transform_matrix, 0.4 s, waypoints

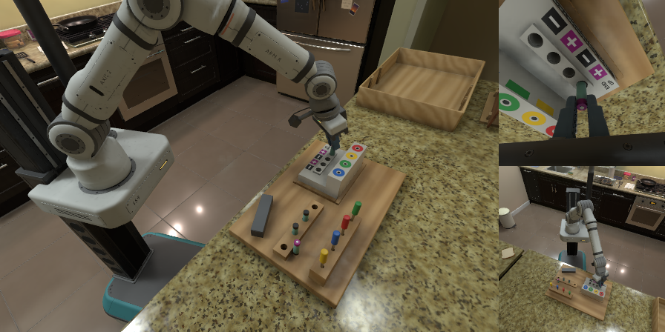R 699 239 107, 27 19 -94, -56 83 0, 12. Camera 665 -398 601, -25 68 -69, 96 29 -7
matrix: -0.781 -0.561 0.273 0.699 -0.530 0.828 0.186 0.239 -0.331 0.000 -0.944 0.107; gripper: 0.012

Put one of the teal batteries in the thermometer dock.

matrix: -0.781 -0.561 0.273 0.698 -0.530 0.828 0.185 0.238 -0.330 0.000 -0.944 0.081; gripper: 0.000
